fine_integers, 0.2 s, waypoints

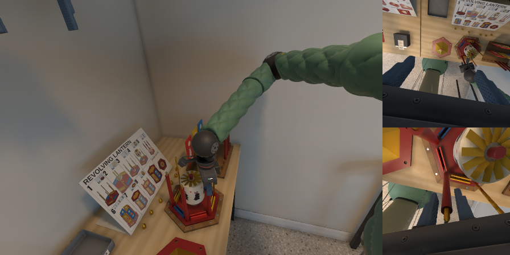R 526 -283 176, 0 0 -100, 53 -85 0, 30. L 737 -65 746, 0 0 -100, 0 -100 0, 110. Base. Camera 350 162 710, 39 -79 -48, -92 -39 -9
52568,-28295,17621,30140,8684,-3,3029,73737,-6481,74645,-31403,-7,35,11000,0,0,0

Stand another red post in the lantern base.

52606,-28337,19116,30142,8681,1,3029,73742,-6474,74645,-31391,-8,44,11000,-2,-2,2
